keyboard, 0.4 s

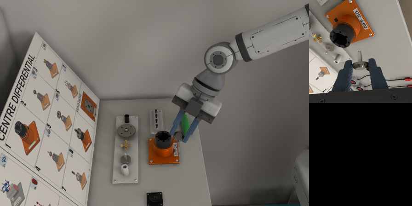R 53 687 673, -43 87 -25, 86 30 -42, 27. Base. Camera 794, -1 65 76, 100 2 0

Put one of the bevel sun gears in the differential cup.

> a25 w26 k18 e22 j1 x6
